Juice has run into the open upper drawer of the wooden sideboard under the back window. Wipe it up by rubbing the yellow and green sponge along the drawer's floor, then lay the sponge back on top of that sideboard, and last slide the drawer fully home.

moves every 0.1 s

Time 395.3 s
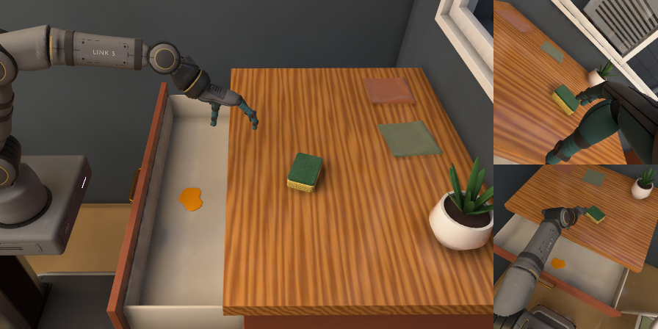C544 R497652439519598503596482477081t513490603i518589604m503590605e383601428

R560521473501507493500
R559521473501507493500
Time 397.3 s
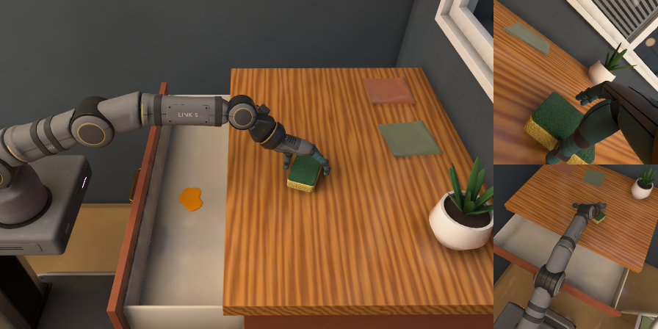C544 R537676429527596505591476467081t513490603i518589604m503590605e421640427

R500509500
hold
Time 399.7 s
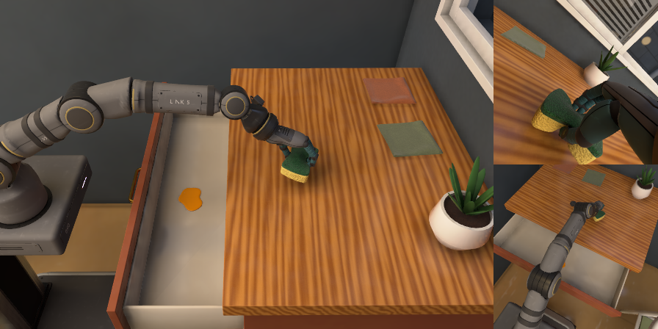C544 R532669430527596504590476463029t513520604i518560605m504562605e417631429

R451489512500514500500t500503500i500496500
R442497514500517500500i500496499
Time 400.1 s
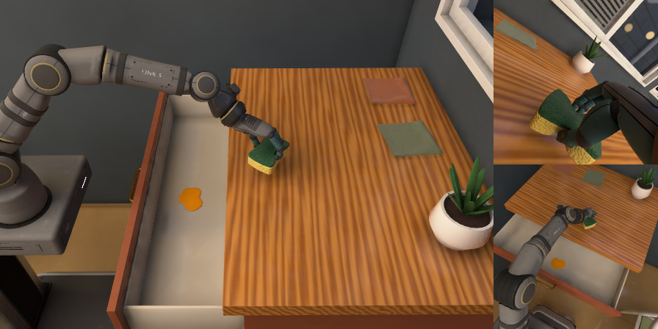C544 R513668435528596499581475447034t513515605i518562606m504563606e402615439

R437504515500519501500m500497499
R437505516500519501500t500506499
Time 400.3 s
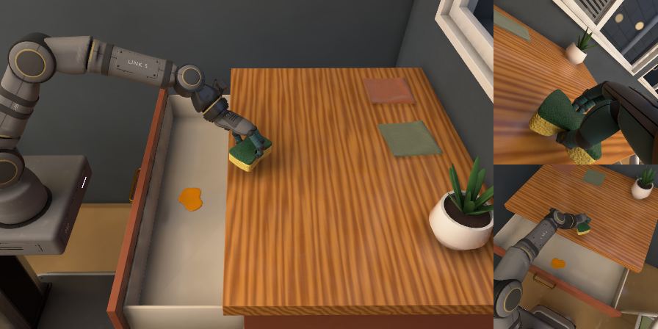C544 R505668437528596497577476440036t512514605i518562606m504563606e394611443

R437504516500519501500i500497500
R438504516500520501500
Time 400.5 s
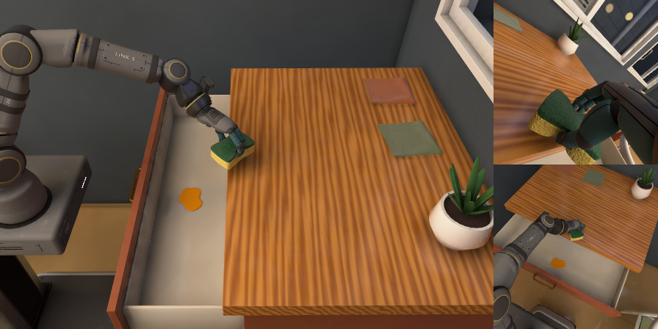C544 R491669440527596494568476430037t512513605i518563606m504563606e387607445

R439504516499519501500t500507500
R441504515499519500500
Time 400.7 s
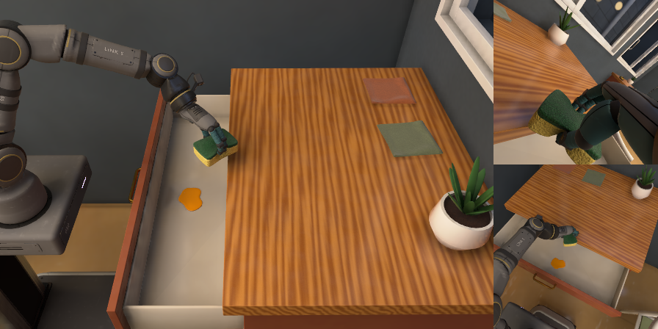C544 R481670443526596490560476423038t512512605i518563606m504563606e381605445

R446504514499517500500
R457503511500514500500
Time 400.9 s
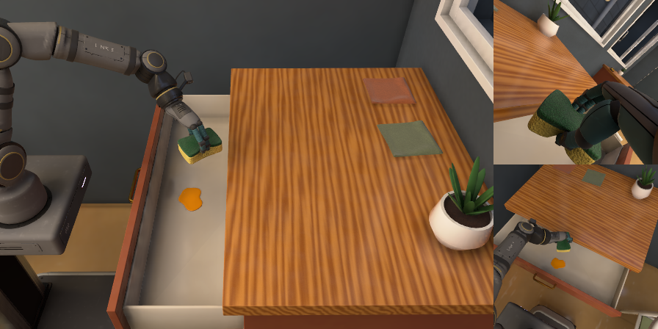C544 R471671445525596488552476418038t512512605i518563606m504563606e377603445

R469502508500510501500t501508499
R483500505
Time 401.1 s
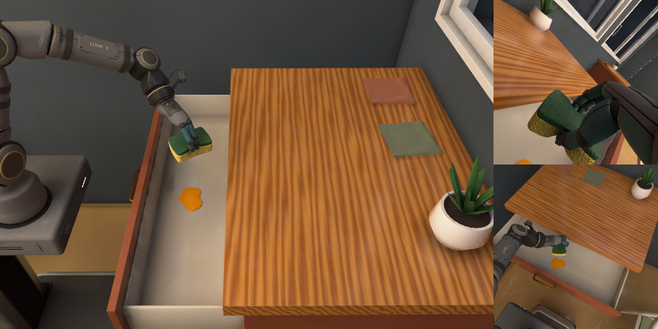C544 R466671446524596487547476415038t512512605i518563606m504563606e374602444

R493500502
hold
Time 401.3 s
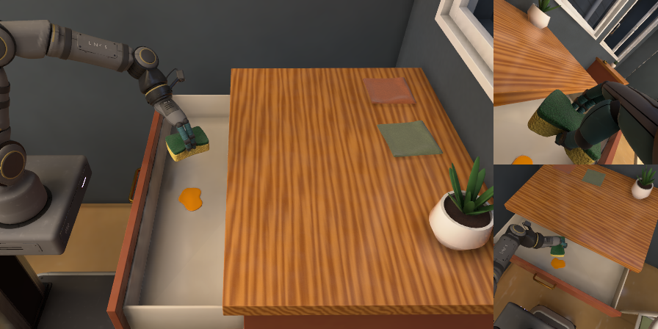C544 R465671447524596486546476415038t513512605i518563606m504563606e374602444

hold
hold
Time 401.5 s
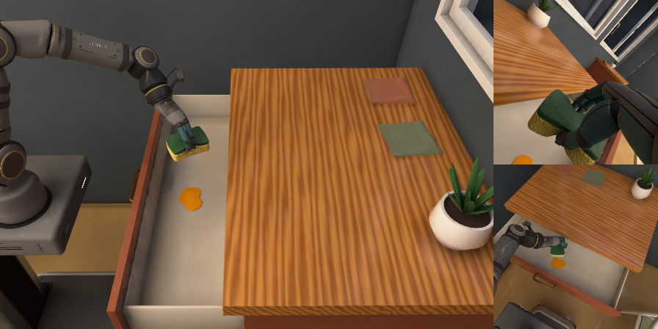C544 R465671447524596486546476415038t513512605i518563606m504563606e374602444

hold
hold
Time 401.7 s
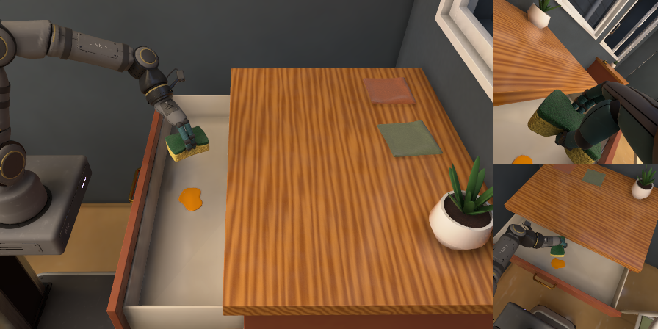C544 R465671447524596486546476415038t513512605i518563606m504563606e374602444

hold
hold
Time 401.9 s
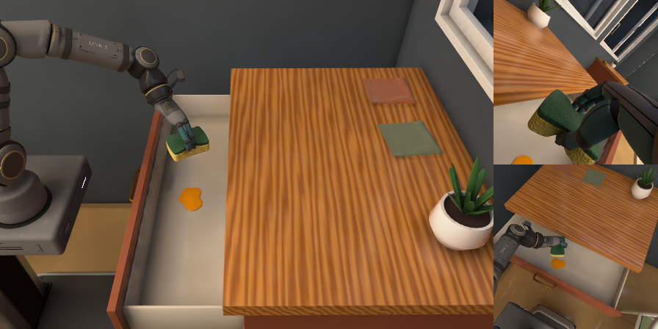C544 R465671447524596486546476415038t513512605i518563606m504563606e374602444

R498511499500507500500
R496523499500513500500
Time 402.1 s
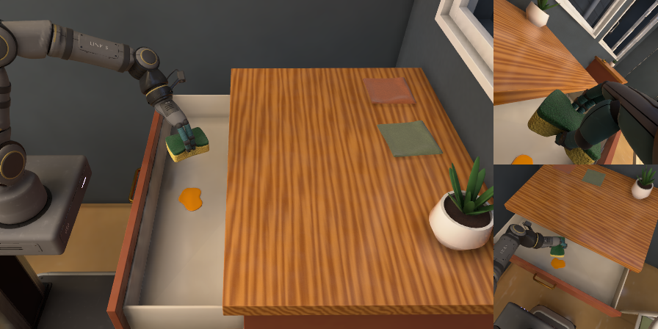C544 R465673446523596485543476413038t513512605i518563606m504563606e374603444

R494541499500518500500
R494553499500520500500
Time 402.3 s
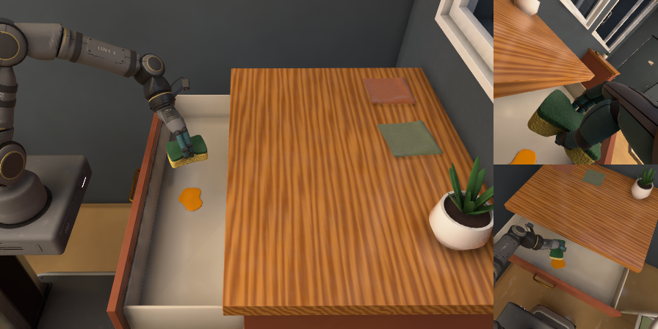C544 R464680446522596483533476409038t513512605i518563606m504563606e377605449

R493562499500520500500
R494565499500519500500
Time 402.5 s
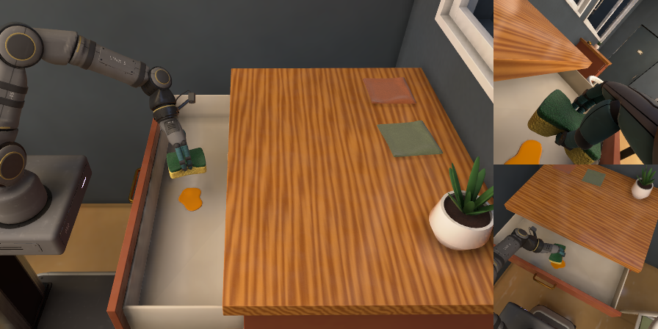C544 R463691446519596480522476406038t513512605i518563606m504563606e381610456

R495566499500513500500
R498566498
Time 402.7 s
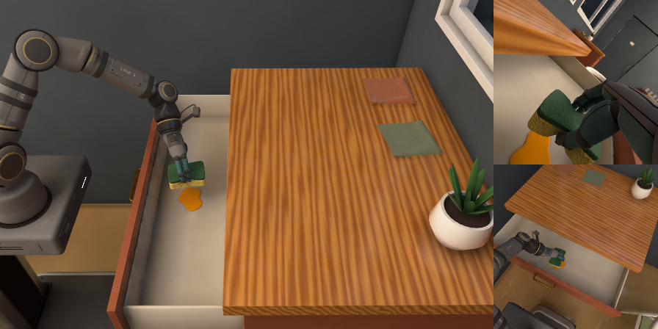C544 R462702446518596478514475404038t513512605i518563606m504563606e385617462

R499566499
R500562500
